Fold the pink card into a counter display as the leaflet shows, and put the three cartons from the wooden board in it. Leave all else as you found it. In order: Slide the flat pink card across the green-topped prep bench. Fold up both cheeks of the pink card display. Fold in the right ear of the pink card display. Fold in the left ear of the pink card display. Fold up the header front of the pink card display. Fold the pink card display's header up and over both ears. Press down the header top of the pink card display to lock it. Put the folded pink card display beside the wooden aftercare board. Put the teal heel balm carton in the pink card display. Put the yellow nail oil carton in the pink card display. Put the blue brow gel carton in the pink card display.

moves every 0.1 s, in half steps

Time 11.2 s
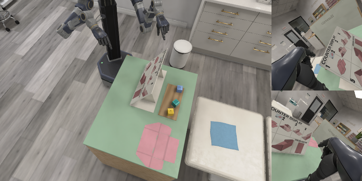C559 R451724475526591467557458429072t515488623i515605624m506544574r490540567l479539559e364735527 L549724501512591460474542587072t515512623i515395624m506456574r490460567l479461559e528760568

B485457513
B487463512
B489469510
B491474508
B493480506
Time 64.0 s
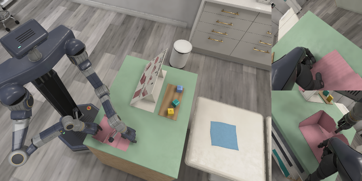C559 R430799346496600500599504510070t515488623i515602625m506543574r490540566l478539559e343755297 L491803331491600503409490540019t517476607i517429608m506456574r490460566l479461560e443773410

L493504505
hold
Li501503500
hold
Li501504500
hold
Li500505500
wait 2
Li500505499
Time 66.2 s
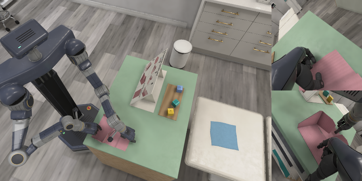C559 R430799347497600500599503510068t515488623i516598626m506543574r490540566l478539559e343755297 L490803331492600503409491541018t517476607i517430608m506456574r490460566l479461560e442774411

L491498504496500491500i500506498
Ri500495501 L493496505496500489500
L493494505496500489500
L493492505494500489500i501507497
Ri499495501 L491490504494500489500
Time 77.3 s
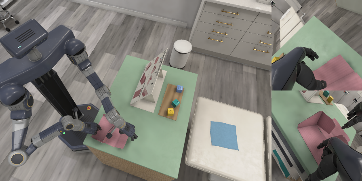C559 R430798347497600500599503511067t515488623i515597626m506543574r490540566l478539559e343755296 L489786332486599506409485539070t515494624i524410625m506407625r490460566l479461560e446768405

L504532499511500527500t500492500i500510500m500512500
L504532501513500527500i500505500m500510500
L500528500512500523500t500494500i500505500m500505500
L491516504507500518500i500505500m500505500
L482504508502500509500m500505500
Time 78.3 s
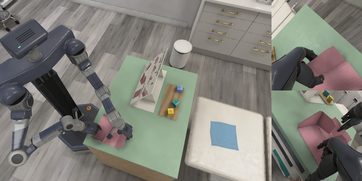C559 R430798347497600500599503511067t515488623i515597626m506543574r490540566l478539559e343755296 L482791335475596510411473538034t516476624i524428625m506428624r490460565l479461559e446769405

L484488509491500476500t502478495i499510498m500510497r500500497l501500497
L486488507487500473500t502480493i499510497m500509497r500500497l501499497
L489490506489500475500t501486495i499508498m500507498r500500497l501500497
L495494503493500484500t501486494i499512497m500511497r500500497l500500498
Lt500490497i499511498m500510498r500500497l500500498
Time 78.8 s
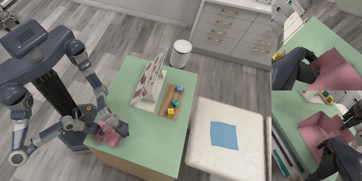C559 R430798347497600500599503511067t515488623i515597626m506543574r490540566l478539559e343755296 L480789336496600502408495540000t517452617i523441623m506440621r490460560l479461554e440775412

L500500502t501491497i499510498m500510498l500500498
Lt501488495i499511497m499510497r500499497l500499498
Lt501486494i499512496m499511496
Lt501485493i498513496m499512496l500499499
Lt502484492m500512495r499499499l500499499
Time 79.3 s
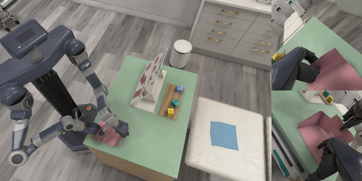C559 R430798347497600500599503511067t515488623i515597626m506543574r490540566l478539559e343755296 L480789336495600502408495540000t517453619i523442624m506442624r491459557l479460552e440775412

Lt502483492i498514495m500513495
Lt502482491i498514495r499499499l500499499
Lm499513494r500498499
hold
hold
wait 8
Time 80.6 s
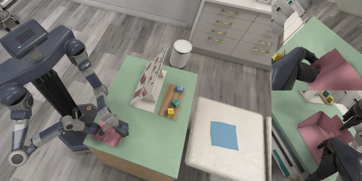C559 R430798347497600500599503511067t515488623i515597626m506543574r490540566l478539559e343755296 L480789336495600502408495540000t518453619i523443625m507442624r490457556l478458551e440775412

L489498506496500491500
L477496512493500482500
L469502514490500478500
L466510515490500478500
L466516515490500480500t503480489m499514493
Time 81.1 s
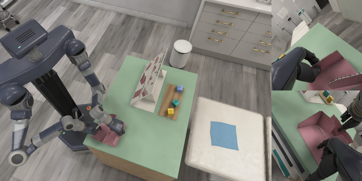C559 R430798347497600500599503511067t515488623i515597626m506543574r490540566l478539559e343755296 L474790339513599494409515539000t517454620i523442625m507442624r490457556l478458551e434781419

L466518515492500482500
L469520514493500484500
L471520510496500489500
L480514508499502496500
Lt502476487i498513495
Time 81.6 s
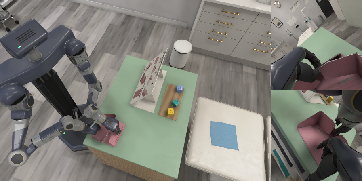C559 R430798347497600500599503511067t515488623i515596626m506543574r490540566l478539559e343755296 L470793341525596489412528538000t518456621i523442625m508441625r490457556l478458551e426786428

Ri500495501
hold
hold
hold
hold
hold
Lt503476486
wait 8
Lt503475485i498513495
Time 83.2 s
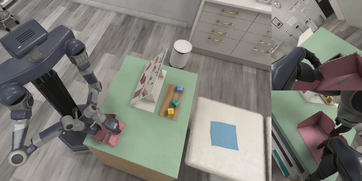C559 R430798347497600500599503511067t515488623i516596626m506543574r490540566l478539559e343755296 L470793341525596489412528538000t519456621i523442625m508441625r490457556l478458551e426786428

hold
hold
L505494495504500511500
L516480491507500516500
Ri499495501 L509460494507500514500
L496446499504500509500
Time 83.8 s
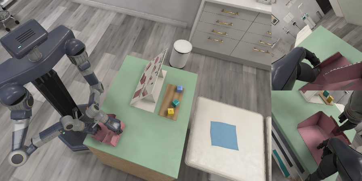C559 R430798347497600500599503511067t515488623i516596626m506543574r490540566l478539559e343755296 L472788340519598492410520539000t519455620i524442625m508442624r490457556l478458551e431783422

L482444507503502507500
L471448512
Ri500496501 L462456517501500504500
L453464519
L448474522
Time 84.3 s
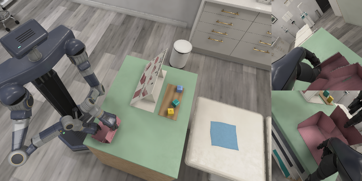C559 R429798347497600500599503511067t515488623i515596626m506543574r490540566l478539559e343755296 L464775344516598493410517539000t518455621i524442625m508442624r490457556l478458551e433781417

Ri500497500 L446486523
L451492520
Ri500498500 L457496518t502481491i498509497m498511495e498500498
L475500511t501493497i499503499m499504499
Lt500501500i500499500m500499500
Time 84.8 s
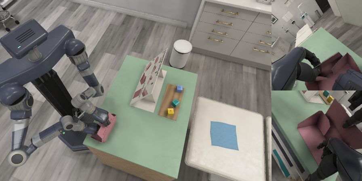C559 R429798347496600500599503511067t515488623i515597626m506543574r490540566l478539559e343755296 L453772348516598493410517539000t518455621i523442625m508442624r490457556l478458551e431781417

L498502500502500502500t500502500i500498500m500498500
L500500500t500503500i500497500m501496500
Ri499497501 Lt500503500i500496500m501496500
Lt499517502i500488500m500487500r500502504l500501504
Ri499496501 Lt498521502i500484499m498487500r500501504l500501503
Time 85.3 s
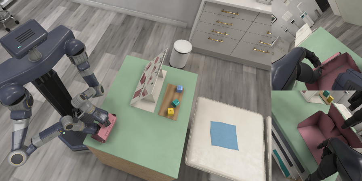C559 R429798347496600500599504511067t515488623i515597626m506543574r490540566l478539559e343755296 L452772348515599493409516539012t518462622i524435626m509435625r490457556l478459551e431781416

Lt498518502i500489499m498490500r500502507l501502506
Ri500497500 Lt498509501i500496500l500500503
Ri500498500 Lt499503501r500500504l500500503
Li500501501r500500502l500500502
L502498500500500502500t499505500i500497500m499497500r500500502
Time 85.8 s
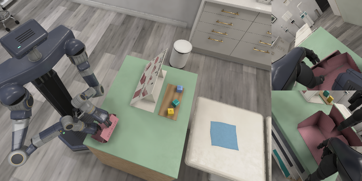C559 R429798347496600500599503511067t515488623i516597626m506543574r490540566l478539559e343755296 L452772348515599494409516539040t516480624i524425625m507425625r490459564l478460557e431781416

L511486496503500507500
L522472492506500511500m499497501r500500502l500500501
R496504499 L536466485508500518500t500509500i500492500m500492500e511470447
R494496499498504508500 L549466480510500522500e481468433
R489488504499506506500 L556474477511500525500t500504500i500497500m500496500r500501500l501501501e470464426
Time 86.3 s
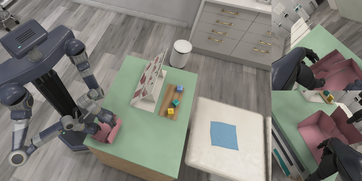C559 R429798347495600500599505510067t515488623i515597626m506543574r490540566l478539559e344755296 L460765345501600499408501540058t515490624i524417625m506417625r490459566l478460559e433775405

R470490516499516504500e499504504 L574494468513500527500t500505500i500495500m500495500e501454437
R458496526500522502500i500506499 L594512460512500529500e537444450
R465502521500520500500i500510498 L600520462512500529500t500506500i500493500m500494500
R479508514498512500500 L589518465511500527500t500503500i500497500
R490514508i500505498 L562512476507500518500t500503500i500497500m500497500
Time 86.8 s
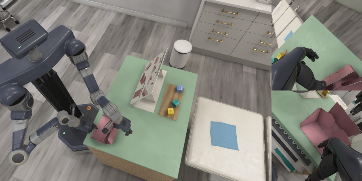C559 R421798350494600500600506495071t515488623i515604624m506543574r490540566l478539559e341758299 L482768335473595512413470538071t515496624i524410625m506410625r490460566l479461560e440759390

R495518505500502502500 L537508487502498509500t500502500m500498500
L517504497
hold
Ri501501500
hold
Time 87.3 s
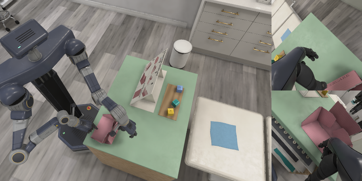C559 R421799351495600500600505494071t515488623i514605624m506543574r490540566l478539559e340759300 L487769333469594513414466537074t515498624i524409626m506409625r490460566l479461560e443755389

R498508500
L498504502
Ri502500500 L493524503
L489546504
Ri502499500 L489558506
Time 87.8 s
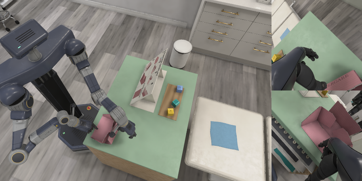C559 R421799351495600500600505494072t515488623i515606624m506543574r490540566l478539559e340759300 L485774333469594513413467537074t515498624i524409626m506409625r490460566l479461560e442759391

L484554509
L468528516
L454502523t500498500m500501500
L446492525t500499500i500501500
L446492525i500499500
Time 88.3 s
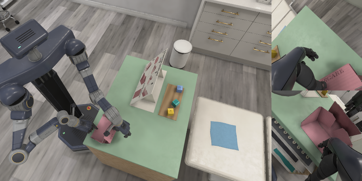C559 R421799351495600500600505493071t515488623i515605624m506543574r490540566l478539559e340759300 L477780337469594513413467537073t515497624i524409626m506409625r490460566l479461560e435767396

L446496525t500494500i500503500m500503500l500500499
Ri501502499 L446502525t501488500i500506500m500506499r500500497l500500498
L448510526t501479499i499511500m500510499l501500497
L457518522t501481498i499511500m500511499r500500497
L470524514t500507500i500499500m500499501r500500502l500500502
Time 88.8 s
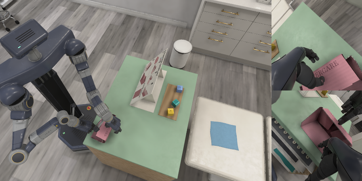C559 R421799351495600500600505493071t515488623i515605624m506543574r490540566l478539559e340759300 L462782344470594513413467537047t515480624i523419626m506419624r490460563l479461557e428774401

L486522507t500515500r500500502l500500502
L500506502t500520501
L506488499t500513500r500499501l500500501
L509482498
L506486499
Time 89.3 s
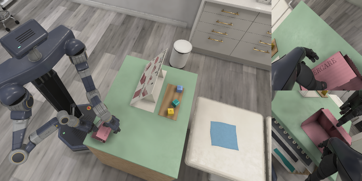C559 R421799351495600500600505493071t515488623i515605624m506543574r490540566l478539559e340759300 L461782344469594513413467537070t515499624i523414626m506414625r490460566l479461559e428774401

Ri501503499 L504492501t500500499
Ri500503498 Lt500495500
Lt500494500
Ri501503498 Lt500494501
Lt500495501
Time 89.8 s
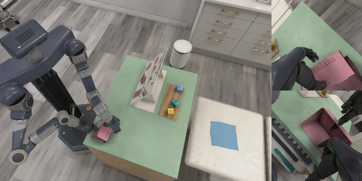C559 R421799351495600500600505494072t515488623i515606623m506543574r490540566l478539559e340759300 L461781344469594513413467537065t515494624i523414626m506414625r490460566l479461560e429773401

Ri501504498
Ri501504498
Lt499499500
Ri501505498 Lt499499499
L497504505t500497499i500504500m500505500
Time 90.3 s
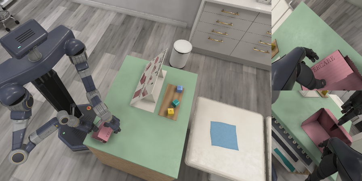C559 R421799351495600500600505494072t515488623i515606623m506543574r490540566l478539559e340759300 L461781344469594513413467537062t515491625i523414626m506414625r490460566l479461560e429773401

L486510509501500504500
Ri501504498 L475514513t500495500i500504500m500505500e480512508
Ri501504498 L470512516497500493500t500499500i501500500m500501500
L472508515495500487500t500493500i500503500m500503499r500500499l500500499
Lt501483498i499509499m500509498r500500497l500500498
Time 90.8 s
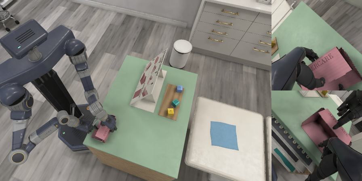C559 R420799351495600500600505494072t515488623i515607623m506543574r490540566l478539559e340759300 L455784347473596511412471538051t515485624i524419626m506420625r490460566l479461559e424778405

L497502504t502473495i499514498m500514497l501500497
Lt501480496i499510499m500510498r500500497
Lt500490498i500508499m500509499r500500497l501499497
Ri501505497 Lt499504502i500504500m500505500
Lt499507502i500502500m500503500r500500497l500500498
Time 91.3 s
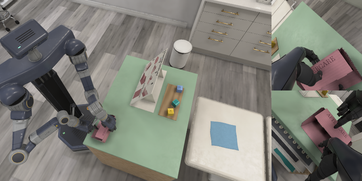C559 R421799351495600500600505494072t515488623i515607623m506543574r490540566l478539559e340759300 L456784346473596511412471538025t516468622i523428625m506429624r491460561l479460555e424778405

Lr500500497l500500498
Lt499505501r499499498l500499498
Ri501506497 Lt500504501i501500500m500501500l500499499
Lt500504501i500499500r499499501l500499501
Lm500500501r500500502l500500502
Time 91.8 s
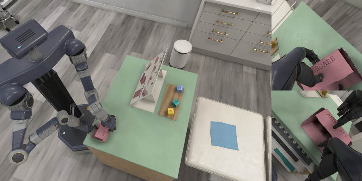C559 R421799351495600500600505494072t515488623i515607623m506543574r490540566l478539559e340759300 L456784347473596511412471538033t515474624i524427625m507427625r490459559l479460553e424778405

Lt500503500r500500503l500501503
hold
Lt501502500r500500502l501501502
Lr500500502
hold
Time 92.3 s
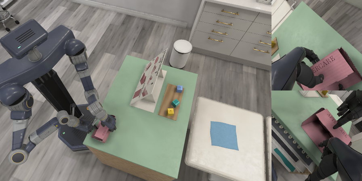C559 R421799351495600500600505494073t515488623i515607623m506543574r490540566l478539559e340759300 L455784347473596511412471538037t516477624i523426625m507426626r490459563l479461557e424778405

L498504502497500495500t500501500i500501500m500501500r500501500l499500500
L495508503495500487500t499500500i500499500m500499500r500500499
L495512503493500482500t500501500i500498500m500498500l500500499
L495514503493500482500t499500500i500499500m500499500
L497514504493500484500t501500500i500501500
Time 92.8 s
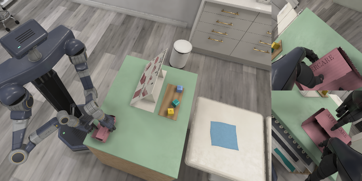C559 R420799351495600500600505494073t515488623i515608623m506543574r490540566l478539559e340759300 L455787347486599506409485539038t515478624i523425625m507425626r490459562l478461556e421781410

Ri502505497 L500512502491500484500t500499500i500503500m500501500
L500512502493500484500
L500510502495500487500
hold
L500502502498500498500t500501500
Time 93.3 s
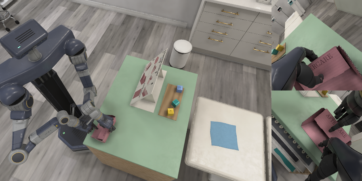C559 R420799351495600500600505494073t515488623i516608623m506543574r490540566l478539559e340759300 L455789346496600502408496539036t515477624i523427625m507426626r490459562l478461556e419784417

hold
hold
R498486502i501505497 L499500504496500497500
R492462500 L499500504495500493500t500502501i500499500m500501499r500501504l501500503
R468436495i499501499 L499500504496500491500t500496500i500502500m500504499r500500503
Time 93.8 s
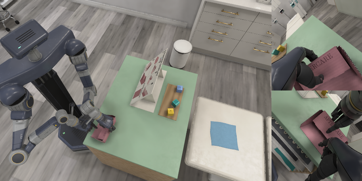C559 R420795351494600500600506494073t515488623i516609623m506543574r490540566l478539559e341758299 L456789346499600500408499539037t515478624i523427625m507426626r490460563l479461557e418785418

R446424485i499498501 L497500504498500491500t500494500i500503500r500500501l500500501
R438436454499500496500i499498501e411452488 L497498504496500489500m500504499r500500497l500499498
R442456425498502491500e362442506 L498498502494500489500t500494499i500504499m500504499r500500497
R450472406498504489500 L498500502495500487500t501493499i500505499m499505499r500500497l501500498
R460482408498506489500 L498500502495500487500t501492498i500505499m499506499r500500497l500500498
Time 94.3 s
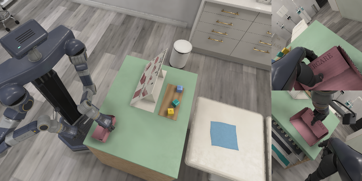C559 R404780332500600499600500491072t515488623i515606624m506543574r490540566l478539559e313746300 L455789346511599496409512539028t515474624i524430625m506430625r490460562l479460556e416786422

R477492442e426502552 Lt501492498i500505499l500500498
R493498482e484556548 Lt500494499i500503500r500500497l500499498
R502500500e511578545 Lt500497500i500502500m500502500l501499498
Re519576547 Lt500499500i500501500m500501500r500499499l500499498
Re522572550 Lt499500500i499500500m501500500l501500500
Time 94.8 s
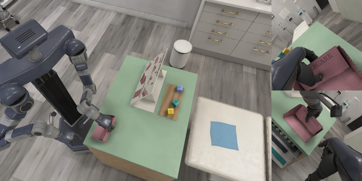C559 R403780327502600499600498490072t515488623i515606624m506543574r490540566l478539559e305757314 L456789346513599495409514539026t515473624i524432625m506432625r490460559l479459553e416786424

Re528570551 Lt500501500r500499501l500500501
Re532566554 Lr500500502l500501503
Re535560556 Lt500501500r500500503
Re541556558 Li501500500r500500503l500501503
Re545552558 Lt500501500m499500500r500500503
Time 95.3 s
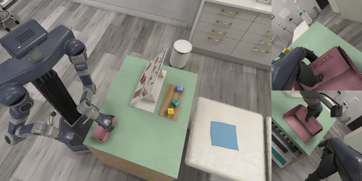C559 R403780327502600499599498490072t515488623i515606624m506543574r490540566l478539559e314775329 L456789346513599495409514539029t515475624i523431625m507431625r490459562l478460556e416786424

Re547546557 Li501499500
Re549540557 Ll501500501
Re553534558 Lr500500501
Re553530558
Re554524554 Ll500500501
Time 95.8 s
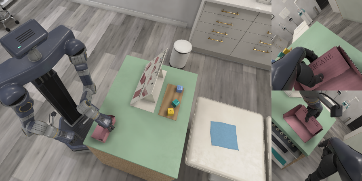C559 R403780327502600499599498490072t515488623i515606624m506543574r490540566l478539559e328785346 L456789346513599495409514539030t515475624i524430625m506431625r490459564l479460558e416786424

Re551518547
Re543512540
Re534506532 Lr500501501
Re526504524
hold
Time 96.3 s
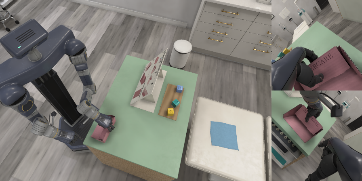C559 R403780327502600499600498490072t515488623i515606624m506543574r490540566l478539559e339788357 L456789346513599495409514539030t515475624i524430625m506431625r490460565l479461559e416786424

R490496478499500496500e503500495 L500500502497500495500t500496500i500502500m500502500
R475490434498502491500e487496465 L500502502496500491500t500493499i499504500m500503499r500499498l500500498
R463486404498504489500 L498502502496500489500r500500497
R457484395499506487500 L498500502496500491500t500494499i499504499m500504499l500500497
R454480398497508485500 L498500502495500493500t500496499i500503499m500503499r500500497
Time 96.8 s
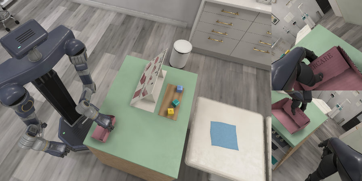C559 R395777306511599498599489487072t515488623i515606624m506543574r490540566l478539559e334787347 L456789346520598492410522538026t515473624i523432625m506432625r491460562l479461556e415787427

R449474403495508483500 Lt500498500i500502500m500502500l501499498
R444468417495510474500 Lt500499500i500501500l500499499
R438462434493514466500 Lm500501500r499499500
R443464458493516466500 Lt500499500i500501500l500500501
R458472485496512473500 Lt501500500i501500500r500500502l500501502
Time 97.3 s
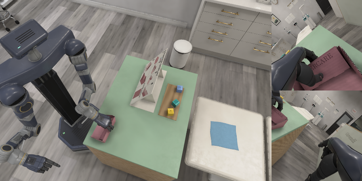C559 R381768287536593490590462477072t515488623i515606624m506543574r490540566l478539559e330786344 L456789346521597491410523538027t515473624i524432626m506432625r490459561l478460555e415787428

R478482499497506483500
R491492502 Lm500501500r500500502l501501502
Lt499500500i499500500
Lr500500502
Ll500500501
hold
R501498504
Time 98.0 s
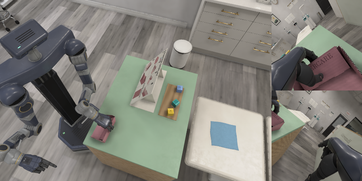C559 R379766286541591489588458476072t515488623i515606624m506543574r490540566l478539559e331786347 L456789346521597491410523538028t515474624i523431626m506432626r490459564l479461558e415787428

R501498506
Lt501500500
hold
R500498502
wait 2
L497506504498500498500
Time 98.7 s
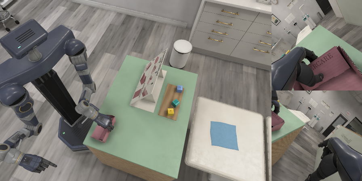C559 R379766287541591489588458476072t515488623i515606624m506543574r490540566l478539559e331786347 L456789346521597491410523538028t515474624i523431626m506432626r490459565l479461558e415787428

L497510504498498498500
L497512504
L497514504m500501499
L497516504
L500518502
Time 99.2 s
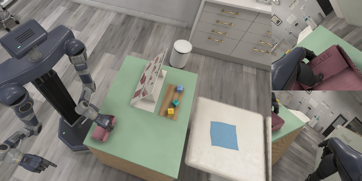C559 R379766287541591489588458476072t515488623i515606624m506543574r490540566l478539559e331786347 L455791346523597490411525537028t515474624i523431626m506431625r490459565l479461558e414787429

L500522502
L499526504
L499528504502500502500
L500530502
L500530502
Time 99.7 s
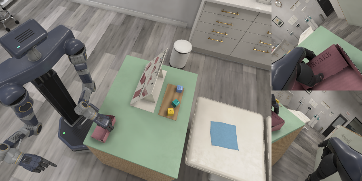C559 R379766287541591489588458476072t515488623i515606624m506543574r490540566l478539559e331786347 L456791346525596490411527537028t516474624i523431626m506431625r490459565l479461558e414788430

hold
L497530504
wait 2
Lt499500500m500501500
hold
L499532504498500502500
L499532504496500497500
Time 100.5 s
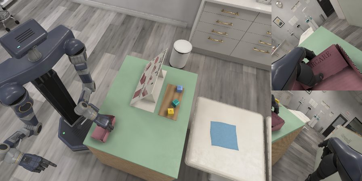C559 R379766287541591489588458476072t515488623i515606624m506543574r490540566l478539559e331786347 L456791346527596490412529537028t515474624i523431626m506430625r490459566l479461558e414788430

L499532504495502495500
L499532504495502495500
L499532504495500495500
L500532502495500495500
L500530502495500497500
